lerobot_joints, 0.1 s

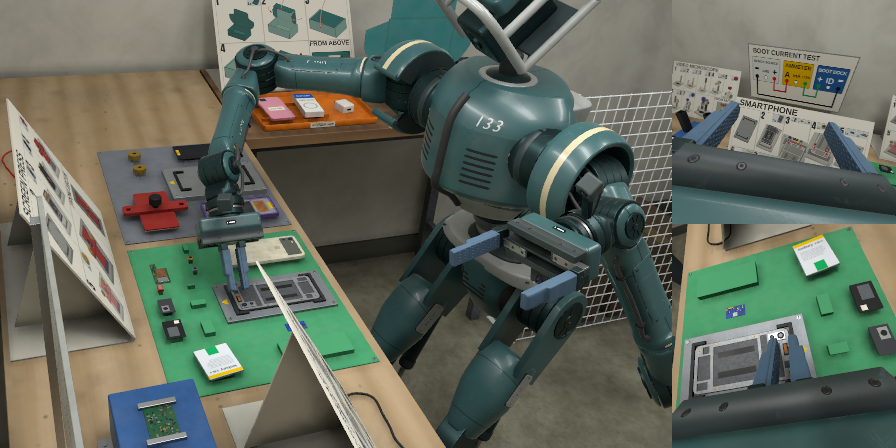R joints 84 52 -104 101 -67 37 -45, 484 -114 42, 15 66 -74, 97 -22 0, 13. L joints 6 51 37 140 -128 70 13, 433 384 356, 99 -3 -11, -4 -99 -13, 110. Torso joints 339. Base. Camera 1058 868 862, -53 -67 -51, -82 57 10
{"right_j1.pos": 84.3, "right_j2.pos": 51.6, "right_j3.pos": -103.7, "right_j4.pos": 100.7, "right_j5.pos": -67.2, "right_j6.pos": 37.4, "right_j7.pos": -44.6, "right_grip.pos": 12, "left_j1.pos": 6.1, "left_j2.pos": 50.6, "left_j3.pos": 37.3, "left_j4.pos": 139.9, "left_j5.pos": -128.5, "left_j6.pos": 69.9, "left_j7.pos": 13.0, "left_grip.pos": 100, "t1.pos": 339.1, "forward.pos": 0.0, "left.pos": 0.0, "turn_left.pos": 0.0}

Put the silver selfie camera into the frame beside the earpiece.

{"right_j1.pos": 82.3, "right_j2.pos": 56.3, "right_j3.pos": -99.0, "right_j4.pos": 98.0, "right_j5.pos": -60.2, "right_j6.pos": 42.5, "right_j7.pos": -54.6, "right_grip.pos": 19, "left_j1.pos": 6.1, "left_j2.pos": 50.6, "left_j3.pos": 37.2, "left_j4.pos": 139.9, "left_j5.pos": -128.5, "left_j6.pos": 69.9, "left_j7.pos": 13.1, "left_grip.pos": 100, "t1.pos": 339.1, "forward.pos": 0.0, "left.pos": 0.0, "turn_left.pos": 0.0}
